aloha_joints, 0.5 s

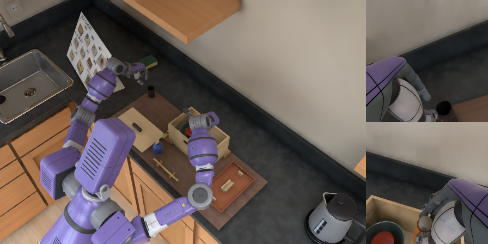R joints 131 24 -76 74 73 -75 63, 663 -23 213, 3 34 -94, 100 -8 0, 21, tips 15 28 124, 24 64 125, 6 64 126, -10 42 57. L joints 102 47 -29 59 57 -75 8, 684 432 146, 17 -18 -97, -97 -18 -14, 9, tips 15 -29 124, 15 -63 125, 6 -44 75, -10 -40 66. Torso joints 382. Base. Camera -142 -720 1596, 43 44 -79, 72 -69 1
[1.784, 0.821, -0.504, 1.027, 0.988, -1.312, 0.143, 0.09, 0.015, -0.029, 0.124, 0.015, -0.063, 0.125, 0.006, -0.044, 0.075, -0.010, -0.040, 0.066, 2.282, 0.413, -1.334, 1.294, 1.279, -1.301, 1.102, 0.21, 0.015, 0.028, 0.124, 0.024, 0.064, 0.125, 0.006, 0.064, 0.126, -0.010, 0.042, 0.057, 0.382, 0.000, 0.000, 0.000]

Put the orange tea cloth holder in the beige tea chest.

[1.784, 0.819, -0.503, 1.026, 0.988, -1.312, 0.142, 0.09, 0.015, -0.030, 0.124, 0.015, -0.064, 0.125, 0.006, -0.044, 0.075, -0.009, -0.040, 0.066, 2.239, 0.436, -1.343, 1.343, 1.244, -1.270, 1.130, 0.06, 0.016, 0.045, 0.120, 0.023, 0.056, 0.123, 0.005, 0.054, 0.122, -0.010, 0.043, 0.056, 0.382, 0.000, 0.000, 0.000]
